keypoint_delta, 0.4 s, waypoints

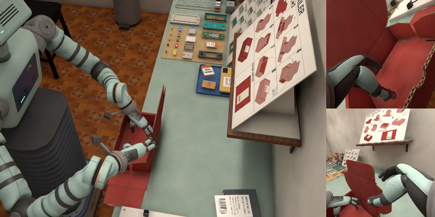R -81 891 614, 2 60 80, 99 -14 8, 55, tips 13 6 104, 18 73 105, 4 73 105. L -92 1102 794, 3 100 -4, -87 4 49, 66, tips 13 0 105, 17 -78 106, 4 -79 105. Base. Camera 1935, 0 76 64, 100 1 0

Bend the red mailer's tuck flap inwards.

R552458524457537433456542480t500500500i500500500m500500500 L501519500494500501502500496t500500500i500500500m500500501 B500500500
